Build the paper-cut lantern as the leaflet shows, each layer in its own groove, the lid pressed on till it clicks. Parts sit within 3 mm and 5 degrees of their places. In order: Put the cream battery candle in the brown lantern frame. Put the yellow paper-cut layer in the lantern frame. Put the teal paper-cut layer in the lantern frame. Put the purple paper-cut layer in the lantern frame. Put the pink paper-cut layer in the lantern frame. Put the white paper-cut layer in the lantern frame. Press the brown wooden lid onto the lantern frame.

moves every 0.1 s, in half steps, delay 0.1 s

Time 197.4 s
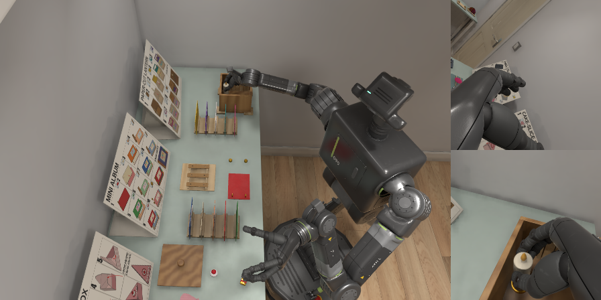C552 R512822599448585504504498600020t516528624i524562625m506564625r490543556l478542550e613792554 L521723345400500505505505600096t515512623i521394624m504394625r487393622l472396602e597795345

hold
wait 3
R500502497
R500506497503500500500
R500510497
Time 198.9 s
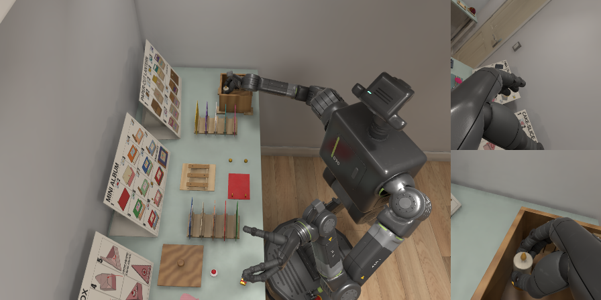C552 R512827599448585505504496600020t517528624i524562625m506564625r490543556l478542550e613793553 L521723345400500505505505600096t515512623i521394624m504394625r487393622l472396602e597795345

R499498499
Rt500522493
hold
hold
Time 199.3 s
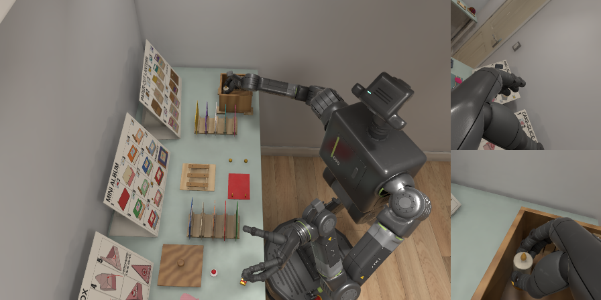C552 R512827599448585505504496600020t517528624i524562625m506564625r490543556l478542550e613793553 L521723345400500505505505600096t515512623i521394624m504394625r487393622l472396602e597795345

Rt501518495i498492498m500491497
R500498500t500507498i499497499m500496499
Rt500499500i500501500m500501500
Rt500499500
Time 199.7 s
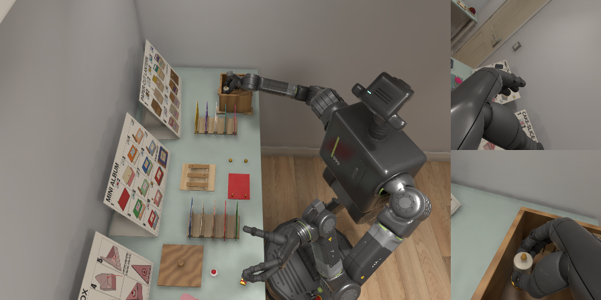C552 R512827599448585505504496600021t516528624i524563626m507564626r490543556l478542550e613793553 L521723345400500505505505600096t515512623i521394624m504394625r487393622l472396602e597795345

Rt500499500i500502500m500502500
Rt500498500i500502500m500502500
Rt500495500i500506500m500505500r500500501l500500501
Rt499494500i500508500m500506500r500499502l500498503
Rt499497500i500506500r500498506l501497504
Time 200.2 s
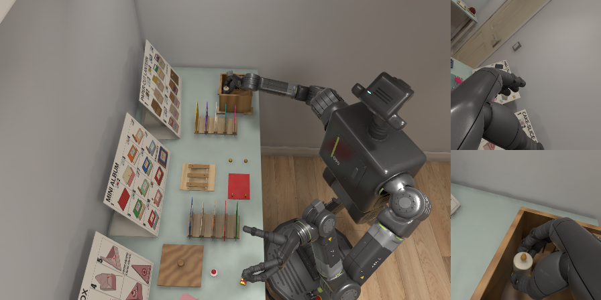C552 R512827599448585505504497600028t516524625i524566626m506567626r490543556l478542551e613793553 L521723345400500505505505600096t515512623i521394624m504394625r487393622l472396602e597795345

Rr500499504l500499504
R500496497l501500503
R500482497r500500502l500500502
R500462497
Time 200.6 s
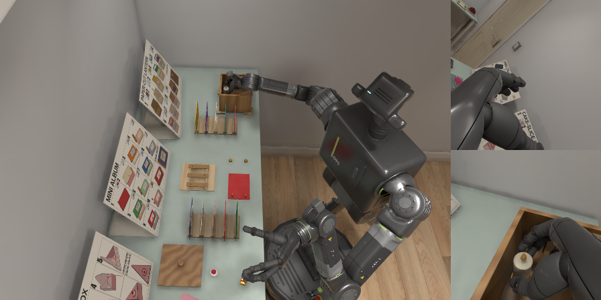C552 R512827599448585505504496600037t515521625i524572626m506572626r490541561l478540555e613793553 L521723345400500505505505600096t515512623i521394624m504394625r487393622l472396602e597795345

R500430497r500500502l500500502
R499404496501498499500r500500502e494468525
R490406487507490493500r500500502l501500502e488460531
R481424477513482488500r500500502e484458529
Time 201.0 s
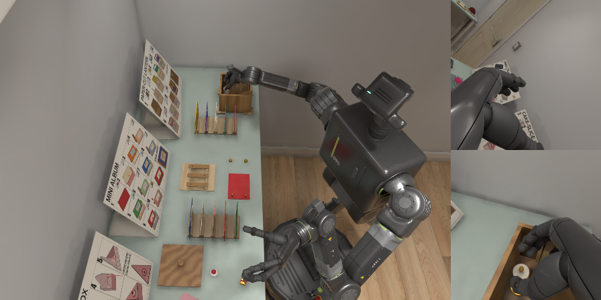C552 R512814599448585505504496600036t515521625i524572626m506572626r490541563l478540557e613790556 L521723345400500505505505600096t515512623i521394624m504394625r487393622l472396602e597795345

R474456470517476483500
R470480465520472481500r500499501l500500501
R468496464522472479500r500499501
R468498464522470482500
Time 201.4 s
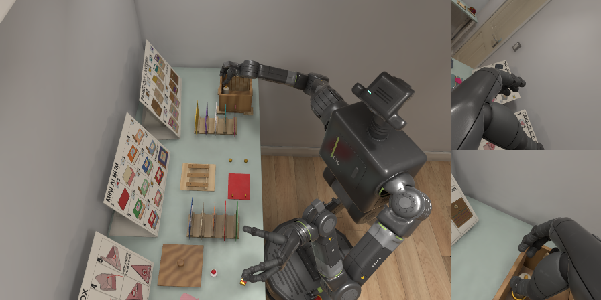C552 R509804595455589507490487599036t515521625i524572626m506572626r490541565l479539559e610782561 L521723345400500505505505600096t515512623i521394624m504394625r487393622l472396602e597795345

R471498464522470482500
R473498465520472481500e478466518
R471498464520472481500e474468516
R470498463520470481500e473490506
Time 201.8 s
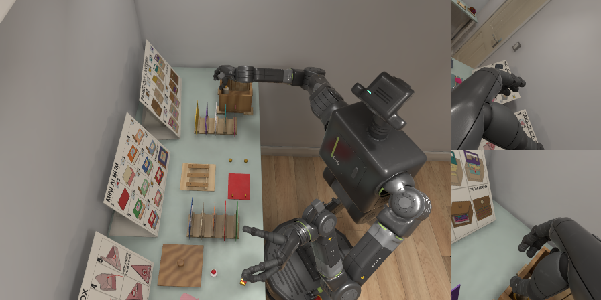C552 R503804588466593513467475591036t515521625i524572626m506572626r490540566l478539559e605776564 L521723345400500505505505600096t515512623i521394624m504394625r487393622l472396602e597795345

R470498463520470481500e472496502
R470498463520470481500e470482506
R471498464522472479500e470468512
R474500464520472481500
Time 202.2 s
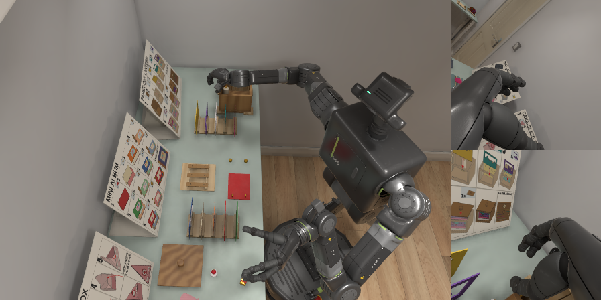C552 R496805580477595522443469576036t515521625i524572626m506572626r490540566l478539559e599773566 L521723345400500505505505600096t515512623i521394624m504394625r487393622l472396602e597795345

R473498463520470481500e469482505
R471498461520470481500e467488501
R473498463520472481500
R471498464522472482500
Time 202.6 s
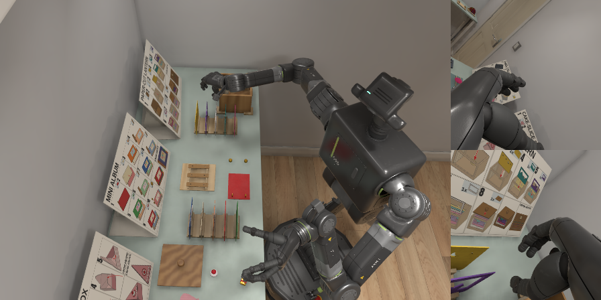C552 R491805573485593532424468557036t515521625i524572626m506572626r490540566l478539559e593768567 L521723345400500505505505600096t515512623i521394624m504394625r487393622l472396602e597795345

R473500463520470481500
R473500463520470481500
R473498463520470481500
R473500463520472481500
